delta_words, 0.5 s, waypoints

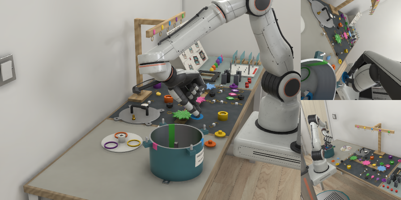R 155 592 1359, 55 83 -10, 26 -6 96, 0, tips 22 50 177, 23 81 179, 9 62 99, -14 58 89, -31 56 80. Base. Camera 790, -1 37 93, 100 3 0

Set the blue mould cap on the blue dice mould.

R left 32 down 37 near 88 tipnear 1 ccw 1 open 1t500503499i500498499m500500500r500500500l501500500 B500500500
